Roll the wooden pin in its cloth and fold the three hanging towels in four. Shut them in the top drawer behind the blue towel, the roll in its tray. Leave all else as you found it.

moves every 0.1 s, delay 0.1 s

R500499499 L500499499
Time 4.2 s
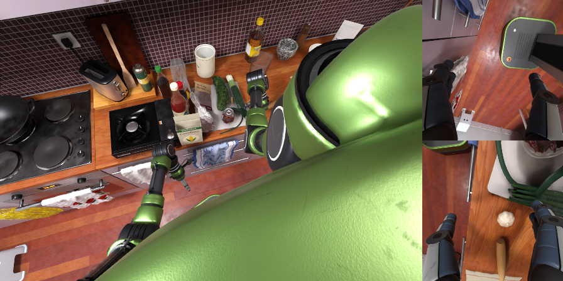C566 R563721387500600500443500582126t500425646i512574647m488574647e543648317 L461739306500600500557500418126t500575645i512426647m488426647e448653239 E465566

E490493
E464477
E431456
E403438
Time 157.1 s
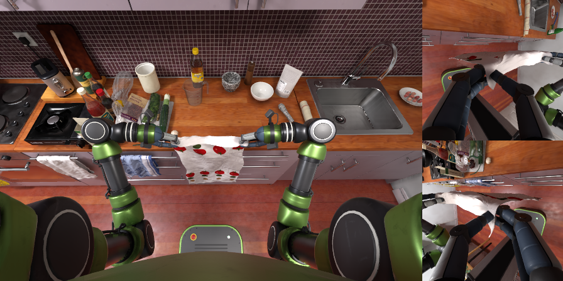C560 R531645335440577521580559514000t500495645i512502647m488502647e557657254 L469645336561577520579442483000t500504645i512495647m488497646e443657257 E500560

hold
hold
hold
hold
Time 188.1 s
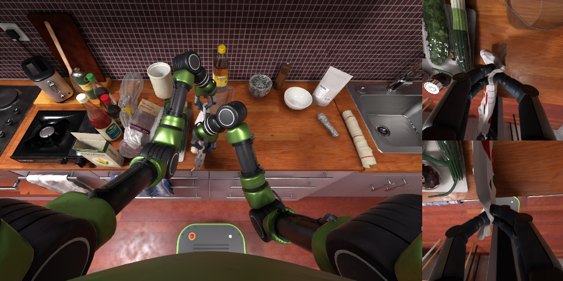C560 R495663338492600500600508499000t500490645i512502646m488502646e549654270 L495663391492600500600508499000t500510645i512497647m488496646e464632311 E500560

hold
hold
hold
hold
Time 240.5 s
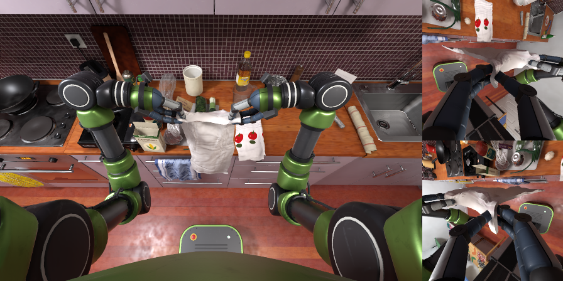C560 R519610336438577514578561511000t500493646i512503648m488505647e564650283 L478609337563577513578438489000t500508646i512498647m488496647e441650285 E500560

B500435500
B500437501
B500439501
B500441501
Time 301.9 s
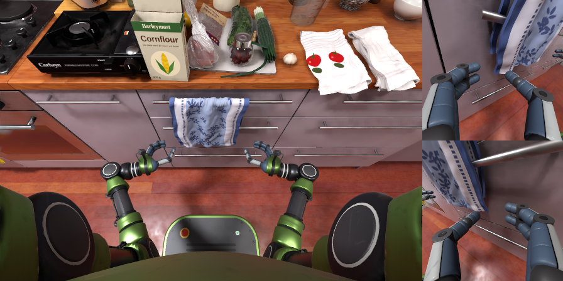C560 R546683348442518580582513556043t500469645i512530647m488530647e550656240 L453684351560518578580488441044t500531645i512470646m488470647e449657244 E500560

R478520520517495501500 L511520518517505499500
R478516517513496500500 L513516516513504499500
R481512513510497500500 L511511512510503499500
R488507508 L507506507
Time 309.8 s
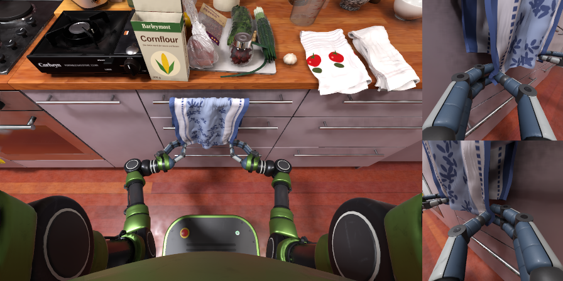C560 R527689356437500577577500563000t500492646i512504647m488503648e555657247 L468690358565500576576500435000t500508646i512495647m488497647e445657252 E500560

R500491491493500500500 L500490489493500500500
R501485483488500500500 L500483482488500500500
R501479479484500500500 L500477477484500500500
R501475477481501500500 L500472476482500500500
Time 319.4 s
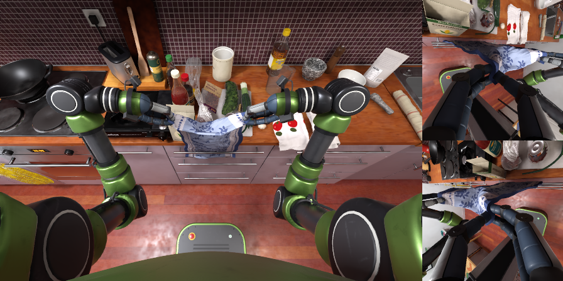C560 R530613337438576520579560514000t500492646i512504647m488503648e565651280 L469613338562576518579440484000t500507645i512496647m488497647e435651282 E500560

hold
hold
R500496498e500496501 L500495499e500496501
R500489498e500489501 L500489499e500489501
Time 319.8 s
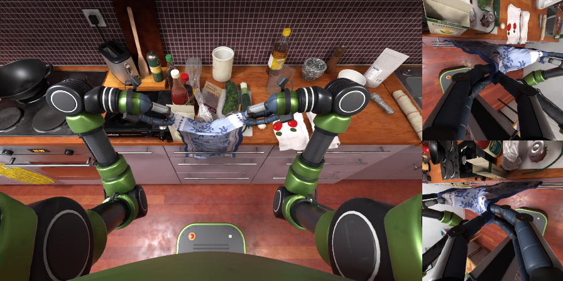C560 R530613337438576520579560514000t500492646i512504647m488503648e565651280 L469613338562576518579440484000t500507645i512496647m488497647e435651282 E500560

R500480498e500481501 L500480498e500481501
R500473499e501475504 L500473498e499475503
R500468499e501472507 L500468498e498472506
R500469499e501472506 L500469499e499472505
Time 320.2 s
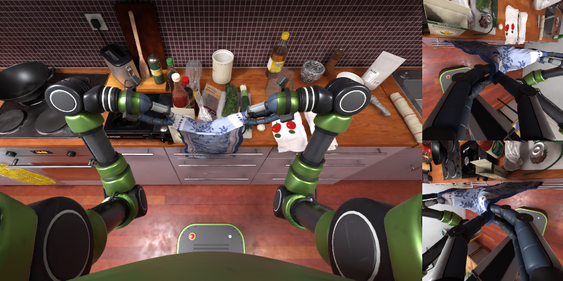C560 R530612337438576520579560514000t500492646i512504647m488503648e565651281 L469612338562576518579440484000t500507645i512496647m488497647e435650283 E500560

R500471499e501473503 L500471499e499473503
R500473499e500473501 L500473499e500473501
R500473498e500473500 L500473498e500473500
R500472498e500473501 L500472498e500473501
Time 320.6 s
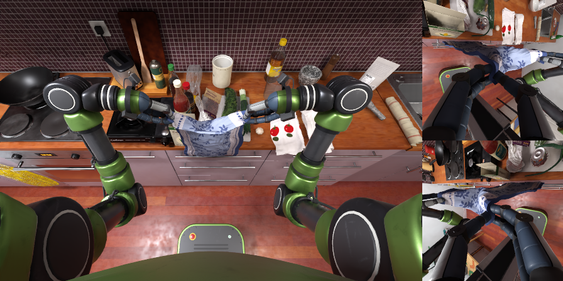C560 R530611337438576520579560514000t500492646i512504647m488503648e565651282 L469611338562576518579440484000t500507645i512496647m488497647e435651284 E500560

R500473498e500473501 L500473498e500473500
R501474499e500473500 L500474499e500474500
R501474499e500473501 L500473499e500473500
R500474499e500473500 L500474499e500473500
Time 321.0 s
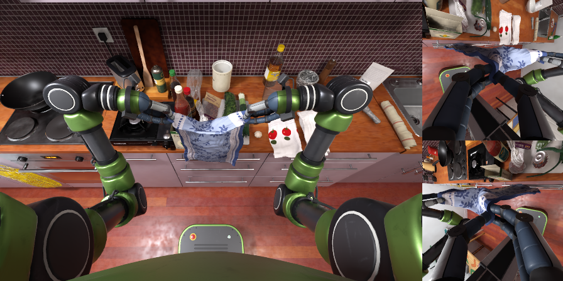C560 R530611337438576520579560514000t500492646i512504647m488503648e565651282 L469611338562576518579440484000t500507645i512496647m488497647e435651284 E500560

R500477498e499475497 L500477499e501475497
R500484498e498480495 L500484498e502480495
L500492498
hold
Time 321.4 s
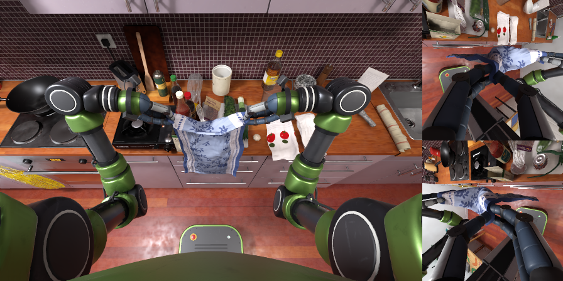C560 R530613337438576520579560514000t500492646i512504647m488503648e565651280 L469612338562576518579440484000t500507645i512496647m488497647e435651283 E500560

hold
hold
hold
hold
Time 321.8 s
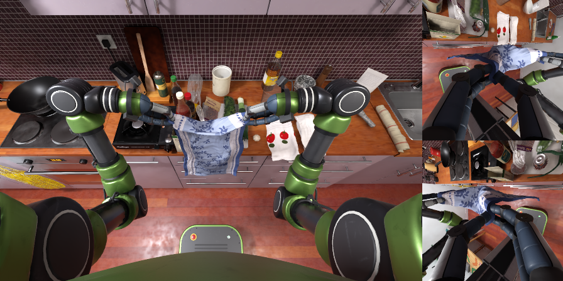C560 R530613337438576520579560514000t500492646i512504647m488503648e565651280 L469613338562576518579440484000t500507645i512496647m488497647e435651282 E500560

hold
hold
hold
hold
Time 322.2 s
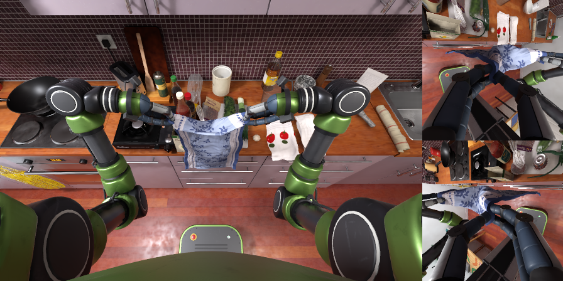C560 R530613337438576520579560514000t500492646i512504647m488503648e565651280 L469613338562576518579440484000t500507645i512496647m488497647e435651282 E500560

hold
hold
hold
hold
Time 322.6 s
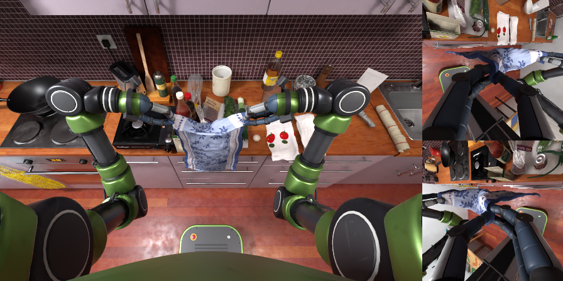C560 R530613337438576520579560514000t500492646i512504647m488503648e565651280 L469613338562576518579440484000t500507645i512496647m488497647e435651282 E500560

hold
hold
hold
hold
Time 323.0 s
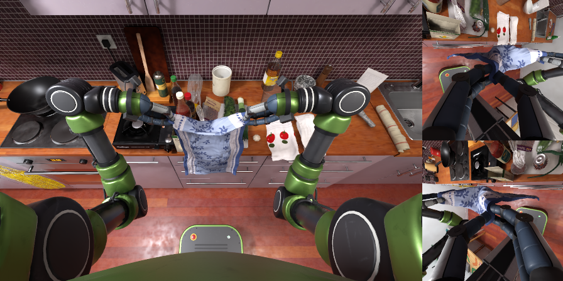C560 R530613337438576520579560514000t500492646i512504647m488503648e565651280 L469613338562576518579440484000t500507645i512496647m488497647e435651282 E500560

hold
hold
hold
hold
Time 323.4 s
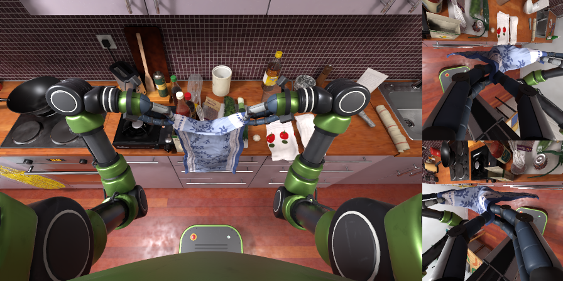C560 R530613337438576520579560514000t500492646i512504647m488503648e565651280 L469613338562576518579440484000t500507645i512496647m488497647e435651282 E500560

hold
hold
hold
hold
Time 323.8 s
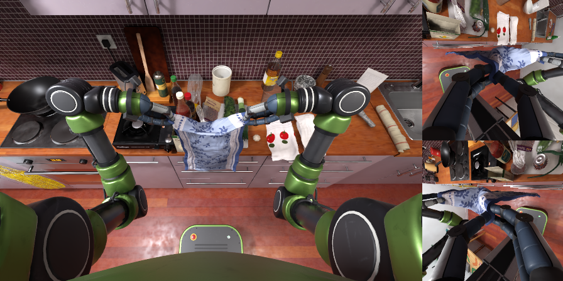C560 R530613337438576520579560514000t500492646i512504647m488503648e565651280 L469613338562576518579440484000t500507645i512496647m488497647e435651282 E500560

hold
hold
hold
hold
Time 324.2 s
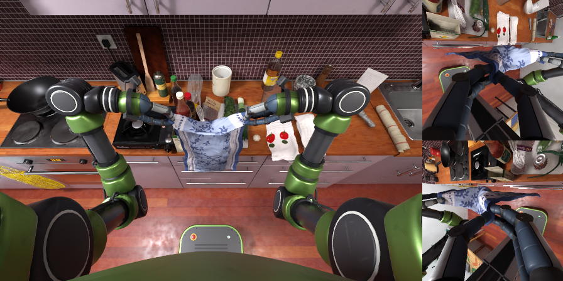C560 R530613337438576520579560514000t500492646i512504647m488503648e565651280 L469613338562576518579440484000t500507645i512496647m488497647e435651282 E500560

hold
hold
hold
hold
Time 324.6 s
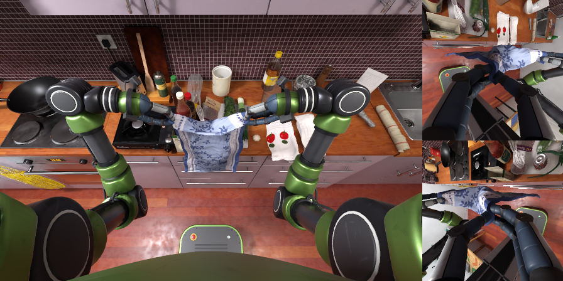C560 R530613337438576520579560514000t500492646i512504647m488503648e565651280 L469613338562576518579440484000t500507645i512496647m488497647e435651282 E500560

hold
hold
hold
hold
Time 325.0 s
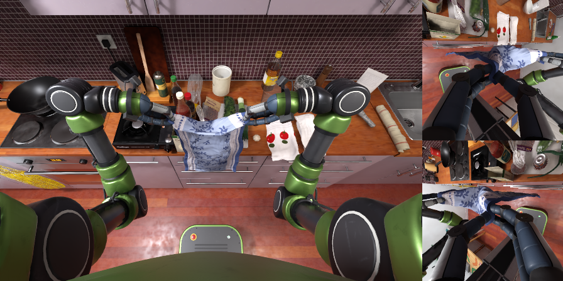C560 R530613337438576520579560514000t500492646i512504647m488503648e565651280 L469613338562576518579440484000t500507645i512496647m488497647e435651282 E500560

hold
hold
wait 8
B500497500
B500492500
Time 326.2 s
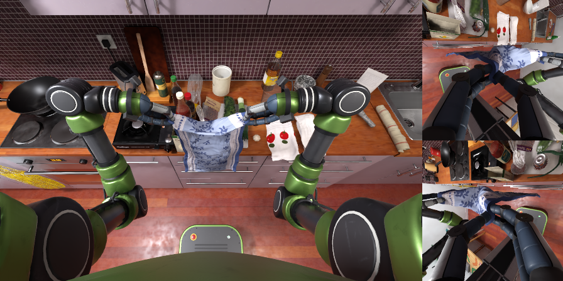C560 R530613337438576520579560514000t500492646i512504647m488503648e565651280 L469613338562576518579440484000t500507645i512496647m488497647e436651282 E500560

B500487500
R504500499500500500500 B500482500
B500476500
B500471500
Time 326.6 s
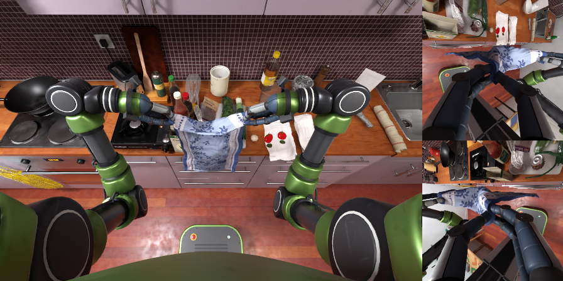C560 R531613337439576520579560514000t500492646i512504647m488503648e568651280 L470613338562576518578440484000t500507645i512496647m488497647e438651282 E500560

B500467500
B501463500
R500499498 B501458500
B500454500
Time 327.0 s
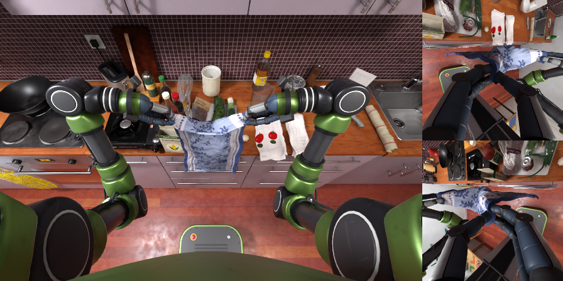C560 R530613337439576520579560514000t500492646i512504647m488503648e565651280 L469613338562576518578440484000t500507645i512496647m488497647e436651282 E500560

B500450501
B500447501
R503499498 B500443500
B500440500
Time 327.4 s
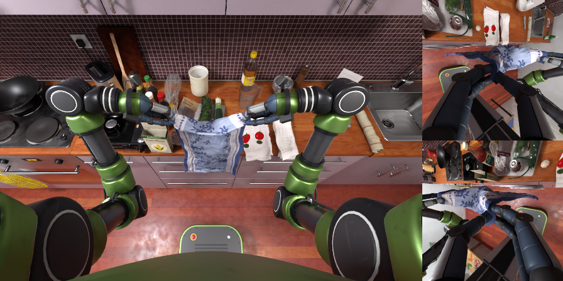C560 R530613337439576520579560514000t500492646i512504647m488503648e568651280 L469613338562576518578440484000t500507645i512496647m488497647e439651282 E500560

B501438500
B501436500
B501434500
B500433500
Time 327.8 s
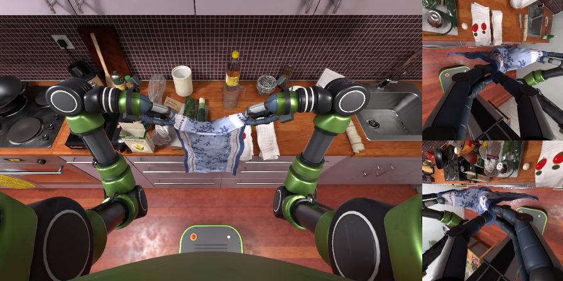C560 R530613337439576520579560514000t500492646i512504647m488503648e569651280 L469613338562576518578440484000t500507645i512496647m488497647e439651282 E500560

B500432500
B500431500
B501431501
B501432501
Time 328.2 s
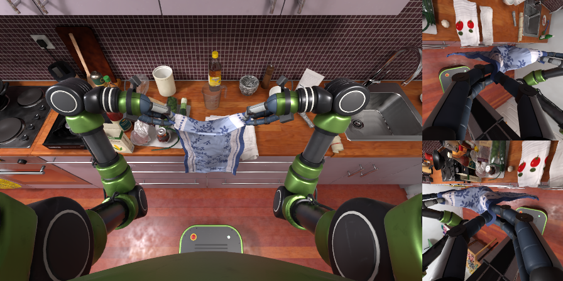C560 R530613337439576520579560514000t500492646i512504647m488503648e565651280 L469613338562576518579440484000t500507645i512496647m488497647e435651282 E500560

B500432500
B500433500
B500435500
B501437500
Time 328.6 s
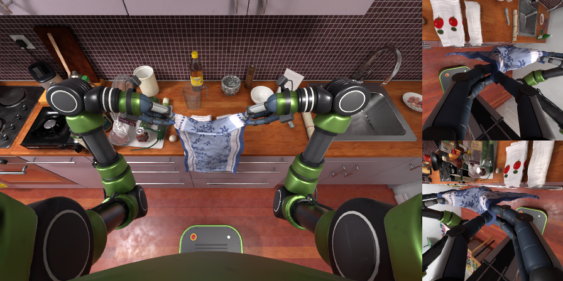C560 R530613337439576520579560514000t500492646i512504647m488503648e564651280 L469613338562576518579440484000t500507645i512496647m488497647e435651282 E500560

B500438500
B500441500
B500445500
B501448500
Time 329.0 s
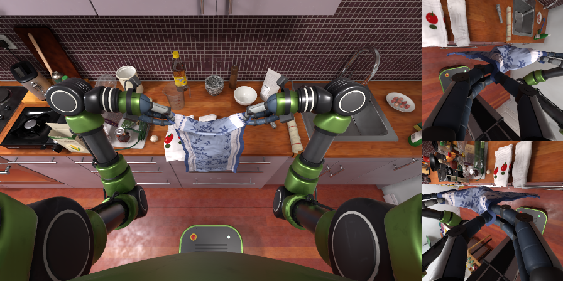C560 R530613337439576520579560514000t500492646i512504647m488503648e567651280 L469613338562577518579440484000t500507645i512496647m488497647e437651282 E500560

B501451501
B500455501
B500460500
B500464500
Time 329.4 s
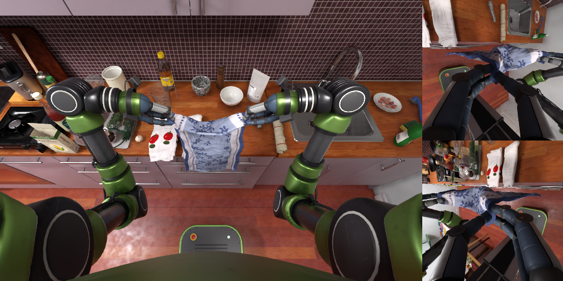C560 R530613337439576520579560514000t500492646i512504647m488503648e564651280 L469613338562577518579440484000t500507645i512496647m488497647e434651282 E500560

B500469500
B500474500
B500479500
B500483500
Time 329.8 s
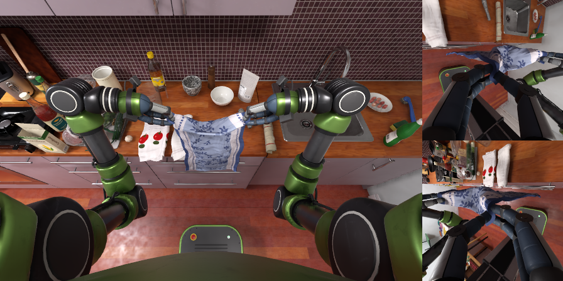C560 R530613337438576520579560514000t500492646i512504647m488503648e565651280 L469613338562577518579440484000t500507645i512496647m488497647e435651282 E500560

B500488500
hold
hold
hold
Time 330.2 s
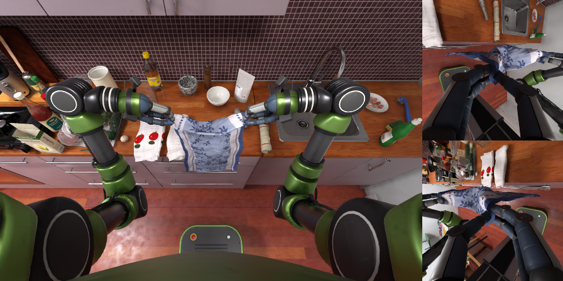C560 R530613337438576520579560514000t500492646i512504647m488503648e563651280 L469613338562577518579440484000t500507645i512496647m488497647e434651282 E500560

hold
hold
hold
hold
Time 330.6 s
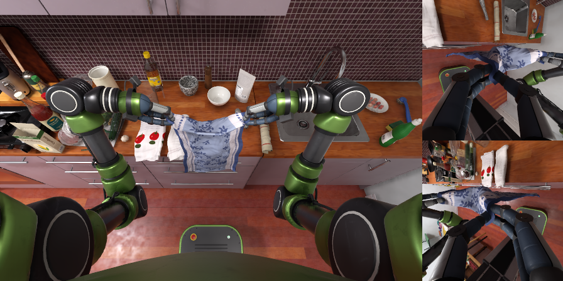C560 R530613337439576520579560514000t500492646i512504647m488503648e565651280 L469613338562576518578440484000t500507645i512496647m488497647e436651282 E500560

hold
hold
hold
hold
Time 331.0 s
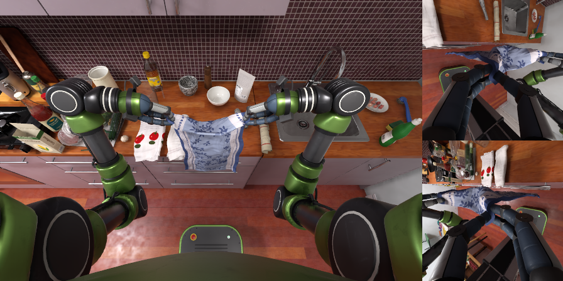C560 R530613337439576520579560514000t500492646i512504647m488503648e564651280 L469613338562576518579440484000t500507645i512496647m488497647e435651282 E500560

hold
hold
hold
hold
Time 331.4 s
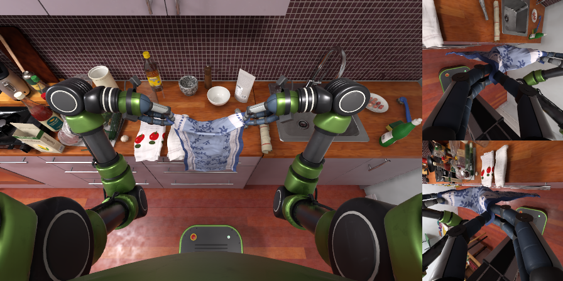C560 R530613337439576520579560514000t500492646i512504647m488503648e565651280 L469613338562576518579440484000t500507645i512496647m488497647e435651282 E500560

hold
hold
hold
hold
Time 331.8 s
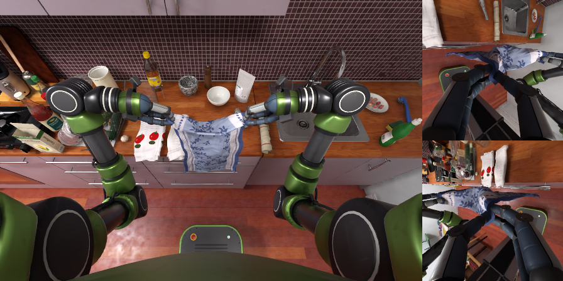C560 R530613337439576520579560514000t500492646i512504647m488503648e565651280 L469613338562576518579440484000t500507645i512496647m488497647e435651282 E500560

hold
hold
hold
hold
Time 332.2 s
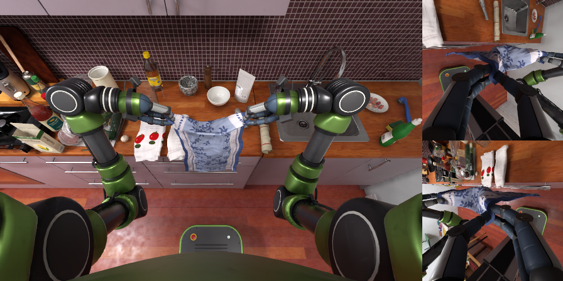C560 R530613337439576520579560514000t500492646i512504647m488503648e565651280 L469613338562576518579440484000t500507645i512496647m488497647e435651282 E500560

hold
hold
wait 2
B505499500
B515498500
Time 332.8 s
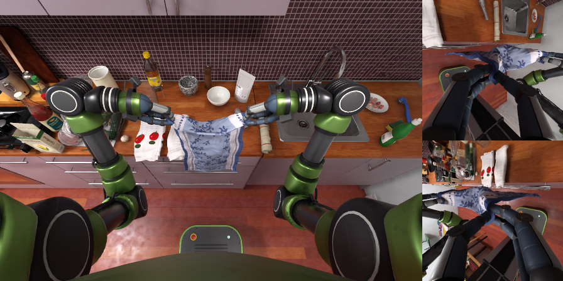C560 R530613337439576520579560514000t500492646i512504647m488503648e565651280 L469613338562576518579440484000t500507645i512496647m488497647e435651282 E500560

B528497499
B538497499
B544496499
B546495499
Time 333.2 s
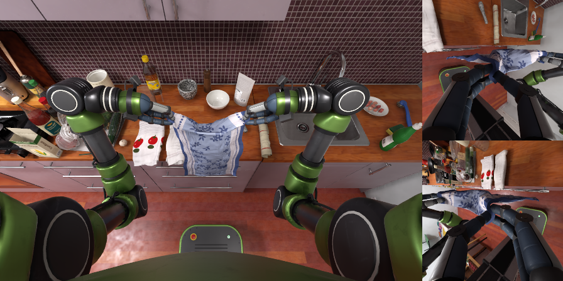C560 R530612338439576521579560514000t500492646i512504647m488503648e565651285 L469612339562576518579440484000t500507645i512496647m488497647e436651287 E500560

B544495498
B538496499
B528497499
B516499500
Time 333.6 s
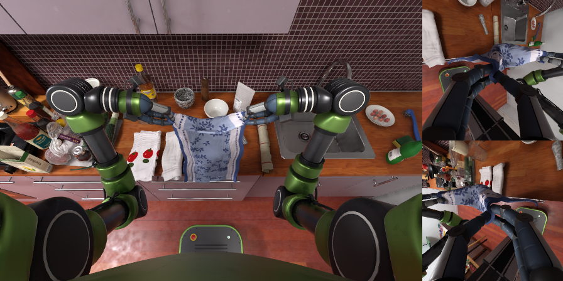C560 R530613336439576520579560514000t500492646i512504647m488503648e564651277 L469613337562577518579440484000t500507645i512496647m488497647e435651279 E500560

hold
hold
hold
hold
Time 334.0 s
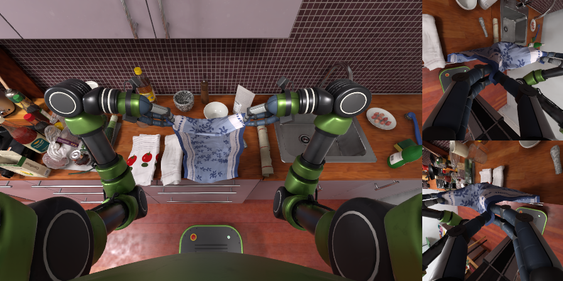C560 R530613336439576520579560514000t500492646i512504647m488503648e565651279 L469613337562576518579440484000t500507645i512496647m488497647e435651281 E500560

hold
hold
hold
hold
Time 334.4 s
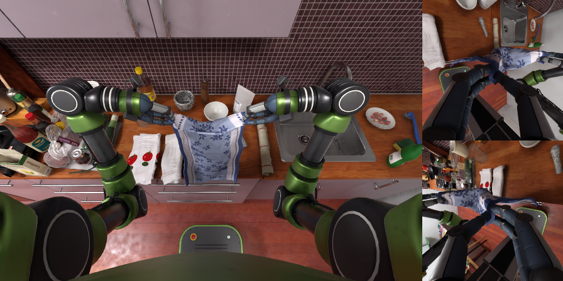C560 R530613338439576520579560514000t500492646i512504647m488503648e565651280 L469613338562576518579440484000t500507645i512496647m488497647e435651282 E500560

hold
hold
hold
hold
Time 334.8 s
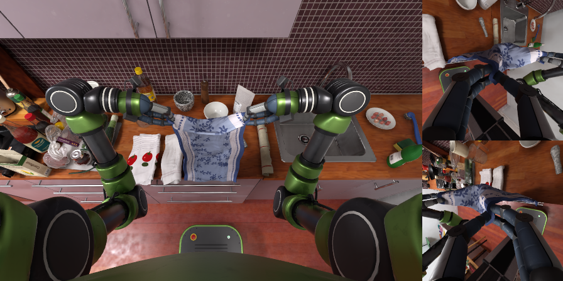C560 R530613337439576520579560514000t500492646i512504647m488503648e565651280 L469613338562576518579440484000t500507645i512496647m488497647e435651282 E500560

hold
hold
R501503503 L500503503
R501506508501500500500 L500506508501500500500
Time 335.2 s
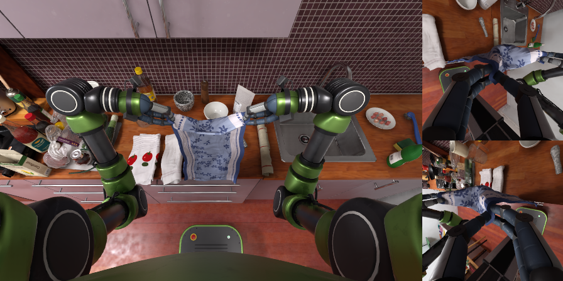C560 R530613337439576520579560514000t500492646i512504647m488503648e565651280 L469613338562576518579440484000t500507645i512496647m488497647e435651282 E500560

R503512517 L500512516502500500500
R503517524502500500500 L500516524
R504520528502500500500 L500520528502500500500
R504520530503500500500 L500521530502500500500
